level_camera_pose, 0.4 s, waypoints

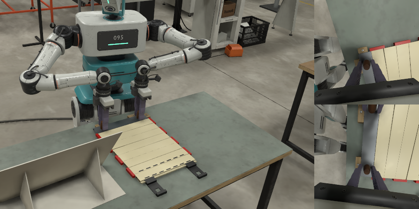R -175 974 1441, 0 100 0, 51 0 -86, 35. L -11 977 1553, -1 100 -1, 51 0 -86, 34. Base. Camera 1006, 4 50 86, 100 -8 0
R456744610500600500551500414035 L497744638499600499551500414034 B500500500

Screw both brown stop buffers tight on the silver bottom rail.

R456744610500600500588500453035 L497744638500600500588500452034
